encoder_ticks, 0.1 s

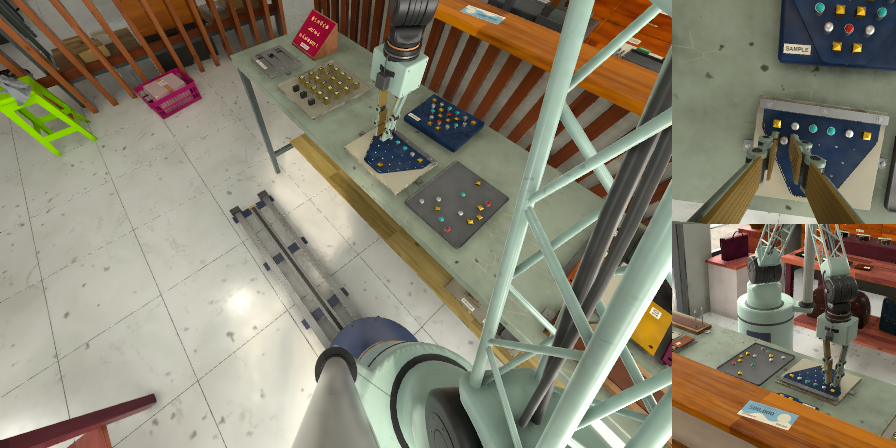R joints -35 36 102 0 41 55, 659 436 913, 0 0 -100, -34 -94 0, 21. Torso joints 48. Camera 34 243 1457, 38 24 -89, 52 -85 0
1652,2460,3214,2044,2517,2674,21,48

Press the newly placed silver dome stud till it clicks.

1652,2460,3214,2044,2517,2674,0,48
